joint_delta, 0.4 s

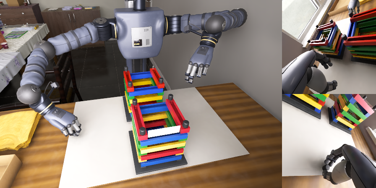R joints 74 63 -81 70 120 -66 -68, 568 -395 28, 0 0 -100, 43 90 0, 17, tips 15 30 125, 24 62 126, 6 62 126, -10 40 66, -21 39 60. L joints 109 51 -97 108 97 -57 12, 531 136 208, 0 -1 -100, -69 72 0, 41, tips 15 -19 124, 24 -74 125, 6 -75 125, -10 -41 66, -21 -39 59. Torso joints 646. Base. Camera 1057 -193 564, -78 15 -61, 20 98 0

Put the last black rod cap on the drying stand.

R501500501500499498501483t501508498i499494499m500494498r500500499l500500499 L500500500500500500500501t500500500i500499500m500500500r500500499l501500500 B500500500
